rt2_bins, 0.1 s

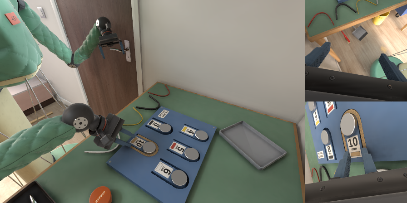R 466 -511 39, 67 -6 -74, -68 -46 -57, 26. L 536 35 190, 4 -73 -68, -99 5 -12, 110. Camera 402 -900 500, 31 75 -59, 92 -39 -1

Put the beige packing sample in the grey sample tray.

0 130 124 128 128 128 128 194 128 128 128 128 128 128 0
